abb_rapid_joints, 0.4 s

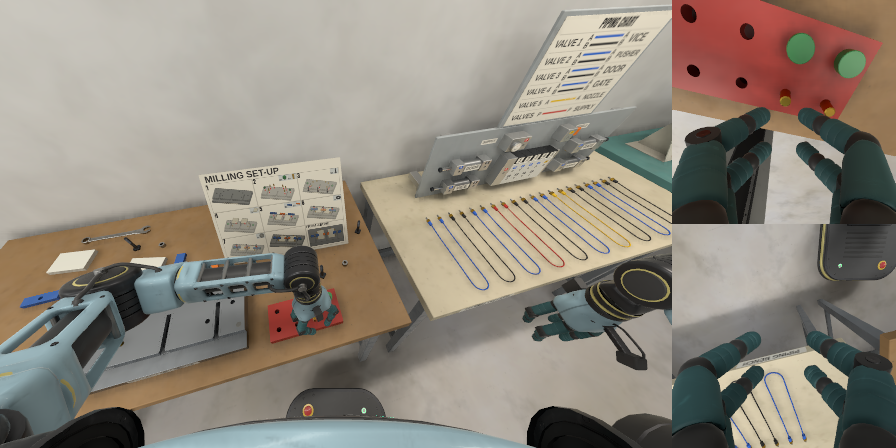R joints 109 120 -119 129 75 -86 -78, 269 -451 161, 0 0 -100, 0 100 0, 40, tips 19 -28 131, 19 28 131, -19 28 131, -19 -28 131. L joints 53 33 -86 115 -117 85 21, 311 48 71, -12 -7 -99, 50 -86 0, 24, tips 19 20 131, 19 -20 131, -19 -20 131, -19 20 131. Torso joints 822. Base. Head 0 50. Camera 129 -2 668, 65 0 -76, 0 -100 0
T_ROB_R: MoveAbsJ [109.2,120.3,-119.3,129.0,74.8,-86.3,-78.4], vmax, fine, tool0;
T_ROB_R: g_MoveTo 39.6;
T_ROB_R: Set_thumb [18.6,-28.0,131.3];
T_ROB_R: Set_index [18.6,27.8,131.3];
T_ROB_R: Set_middle [-18.6,27.8,131.3];
T_ROB_R: Set_ring [-18.6,-27.8,131.3];
T_ROB_L: MoveAbsJ [53.1,33.0,-85.8,115.0,-117.4,85.3,21.1], vmax, fine, tool0;
T_ROB_L: g_MoveTo 23.7;
T_ROB_L: Set_thumb [18.6,20.0,130.8];
T_ROB_L: Set_index [18.6,-19.9,130.8];
T_ROB_L: Set_middle [-18.6,-19.7,130.7];
T_ROB_L: Set_ring [-18.6,19.9,130.7];
Set_torso [822.1];
Set_base [0.0,0.0,0.0];
Set_head [-0.1,49.7];

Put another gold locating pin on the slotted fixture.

T_ROB_R: g_MoveTo 39.7;
T_ROB_R: Set_thumb [18.6,-28.2,131.3];
T_ROB_R: Set_index [18.6,28.2,131.4];
T_ROB_R: Set_middle [-18.6,28.2,131.4];
T_ROB_R: Set_ring [-18.6,-28.2,131.4];
T_ROB_L: MoveAbsJ [51.1,32.0,-87.7,111.1,-120.0,82.0,19.4], vmax, fine, tool0;
T_ROB_L: g_MoveTo 23.8;
T_ROB_L: Set_thumb [18.6,20.0,130.7];
T_ROB_L: Set_index [18.6,-20.0,130.8];
T_ROB_L: Set_middle [-18.6,-19.8,130.5];
T_ROB_L: Set_ring [-18.6,19.2,130.8];
